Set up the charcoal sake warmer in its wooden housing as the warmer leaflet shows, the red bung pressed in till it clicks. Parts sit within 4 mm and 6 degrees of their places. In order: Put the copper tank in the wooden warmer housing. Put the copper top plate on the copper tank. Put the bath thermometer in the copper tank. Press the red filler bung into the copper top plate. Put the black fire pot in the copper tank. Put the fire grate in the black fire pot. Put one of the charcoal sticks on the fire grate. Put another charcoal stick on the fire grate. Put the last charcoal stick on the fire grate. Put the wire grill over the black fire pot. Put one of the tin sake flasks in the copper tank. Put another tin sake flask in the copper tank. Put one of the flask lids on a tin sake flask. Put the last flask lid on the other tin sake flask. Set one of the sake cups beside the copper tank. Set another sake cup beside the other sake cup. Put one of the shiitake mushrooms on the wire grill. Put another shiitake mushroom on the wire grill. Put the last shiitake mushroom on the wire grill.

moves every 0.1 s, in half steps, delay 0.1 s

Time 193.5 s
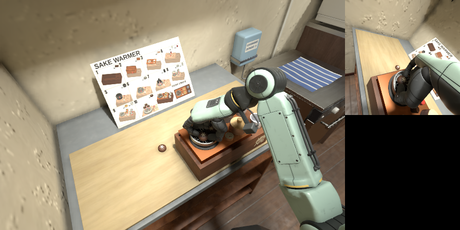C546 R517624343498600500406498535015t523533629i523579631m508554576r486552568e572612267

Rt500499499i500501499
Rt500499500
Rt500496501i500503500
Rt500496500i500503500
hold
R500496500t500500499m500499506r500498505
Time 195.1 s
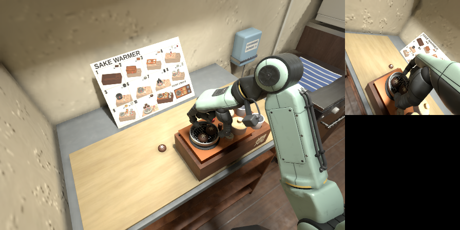C546 R521613341500600500417500556042t518515644i519598645m508553589r487548580e572612268

Rt501499500
hold
R498496501t500501497i500498497
R490476503t501506490i501495491
R477460507501504497500t502509485i502492486
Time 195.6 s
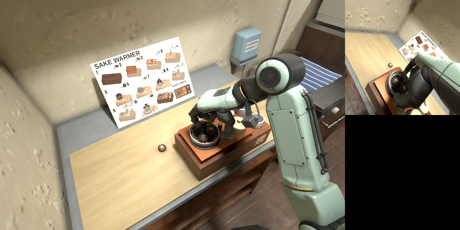C546 R521613341500600500418500558042t519514643i519598644m508552590r487548580e572612267

R444472516503510497500t502504492i502496492
R414494525506514494500t501504494i501496494
R402518529508516493500t500500501i500499500
R402536527509516495500t500503501i500497500m500500498r500501498
R409550525509516495500t500501498i500499499m499500500r500501500
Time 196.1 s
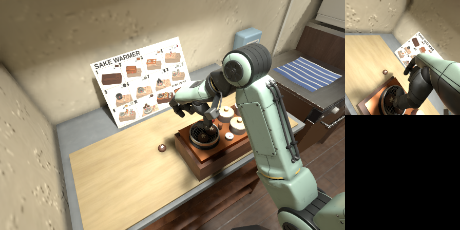C546 R504609347505600504424501565029t521523630i522589631m508553590r487548580e562609275

R417560524511516494500t500499500i500500499
R429574520511516494500t500501500i500499499m500500499r500500499
R436584518509518495500t501501499i500500499m501500500r500499501
R452594513510518497500t500501499i500497499r500499500
R465598509511516496500t501503499i501496499m500500498r500500498
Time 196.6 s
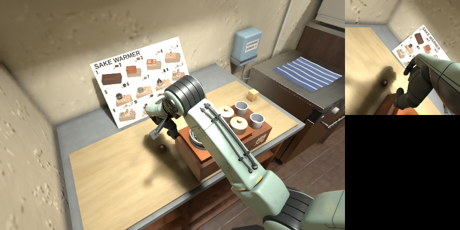C546 R483627353512599509436501577027t521524631i522588630m508553589r487549579e554608274

R482586504508510498500t500500499i500501500m500500501r500500501
R492568501504504499500r500500501
R498540501m500500502
R502514499503500501500
hold
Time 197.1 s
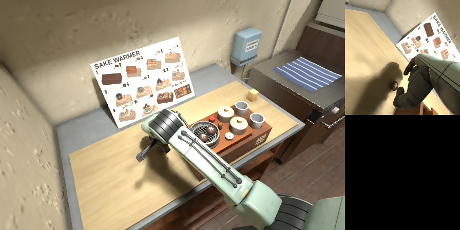C546 R478646355516598513443499582027t522525629i522588630m508552590r487548580e554609271

hold
R506524505
R511548507
R511556507
R508550506
